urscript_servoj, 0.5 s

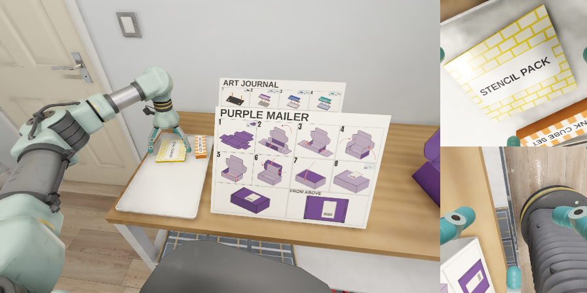R joints 106 77 -80 124 160 -139 -49, 340 -389 150, 0 0 -100, -88 47 0, 85, tips 0 -51 147, 44 25 147, -44 26 146. L joints 86 47 -77 78 128 -123 -89, 565 353 48, 0 1 -100, 95 31 0, 142, tips 0 81 146, 70 -40 147, -70 -41 146. Torso joints 232. Base. Head 16 40. Camera 107 23 477, 73 21 -64, 28 -96 0
servoj([1.8423, 1.3517, -1.4020, 2.1578, 2.7946, -2.4296, -0.8596]) # right
rq_move(102) # right
set_thumb([0.000, -0.051, 0.147]) # right
set_index([0.044, 0.025, 0.147]) # right
set_middle([-0.044, 0.026, 0.146]) # right
servoj([1.5017, 0.8227, -1.3480, 1.3639, 2.2289, -2.1499, -1.5468]) # left
rq_move(0) # left
set_thumb([0.000, 0.081, 0.146]) # left
set_index([0.070, -0.040, 0.147]) # left
set_middle([-0.070, -0.041, 0.146]) # left
set_torso([0.232])
set_base([0.000, 0.000, 0.0000])
set_head([0.2800, 0.6971])

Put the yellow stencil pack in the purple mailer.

rq_move(101) # right
set_index([0.044, 0.026, 0.146]) # right
servoj([1.4290, 0.8233, -1.3233, 1.3651, 2.1480, -2.0858, -1.5908]) # left
set_thumb([0.000, 0.080, 0.147]) # left
set_index([0.070, -0.041, 0.147]) # left
set_middle([-0.069, -0.040, 0.147]) # left
set_head([0.2774, 0.6976])
